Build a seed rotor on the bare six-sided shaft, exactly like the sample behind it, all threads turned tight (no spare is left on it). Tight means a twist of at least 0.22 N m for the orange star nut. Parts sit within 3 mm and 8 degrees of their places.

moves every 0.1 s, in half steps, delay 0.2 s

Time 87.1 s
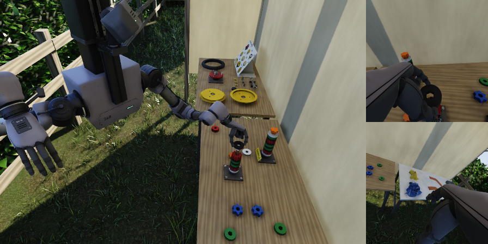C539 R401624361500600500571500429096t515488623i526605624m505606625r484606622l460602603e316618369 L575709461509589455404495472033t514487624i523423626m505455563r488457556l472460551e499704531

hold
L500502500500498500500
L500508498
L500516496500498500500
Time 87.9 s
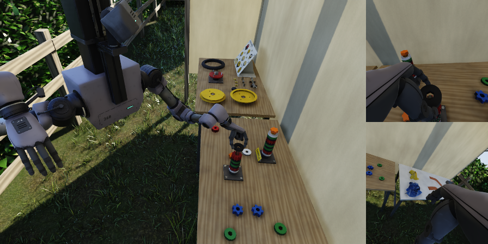C539 R401624361500600500571500429096t515488623i526605624m505606625r484606622l460602603e316619369 L575712461510589456405495470033t514487624i523423626m505455563r488457556l472460551e496706528

L500536500t504481497i498519496
L500542500
L500532500
L500518500
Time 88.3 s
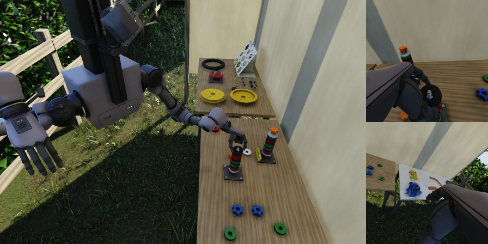C539 R401624361500600500571500429096t515488623i526605624m505606625r484606622l460602603e316619369 L575721461510589456405495470033t515487624i523423626m505455563r488457556l472460551e492708528

L502508500
hold
L500500500
hold
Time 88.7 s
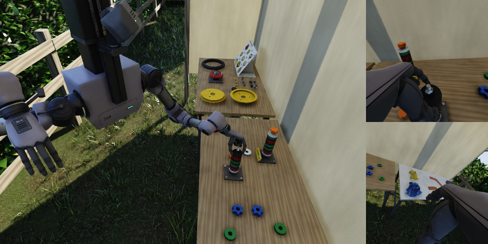C539 R401624361500600500571500429096t515488623i526605624m505606625r484606622l460602603e316619369 L576723461510589456405495470033t515487624i523423626m505455563r488457556l472460551e491709528

Lt502485499i499514498
L500500500t501495500i500505500
L500502500t500501500i500499500
L500500500
L500496500t500501500
L500484498i500499500
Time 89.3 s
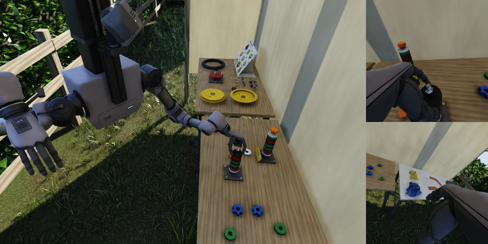C539 R401624361500600500571500429096t515488623i526605624m505606625r484606622l460602603e316619369 L575723461510589456405496470036t515489624i523421626m505455563r488457556l472460551e491709528

L498470494500504500500t500503500i500497500
L495454472500512500500t500506500i501492500m500501503r500501503l500501502
L488448448500520500500t500508500i501490500m500501507r500502506l500501504
L485462415500524500500t500507500i501491500m500502507r500503507l500501504
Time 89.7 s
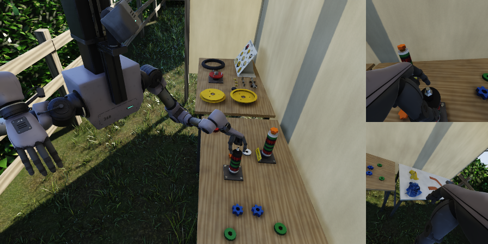C539 R401624361500600500571500429096t515488623i526605624m505606625r484606622l460602603e316619369 L575717459508589455404496474040t515492624i524418626m505455564r488458556l472460551e493708526

L487486400500524500500m500500506r500501506l500501505
L489510390500524500500m500500505r500500504l500501504
L493526390500524500500r500500503l500501504
L495540392500524500500
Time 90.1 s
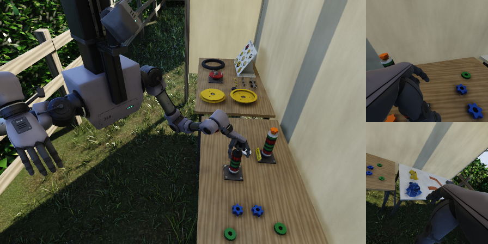C539 R401624361500600500571500429096t515488623i526605624m505606625r484606622l460602603e316618369 L572713439500589455401496491051t515499624i525409626m505457572r489460564l473462557e491712502

L497550396500522500500r500500501
L497556402500520500500
L497560404500520500500
L497562406498518500500
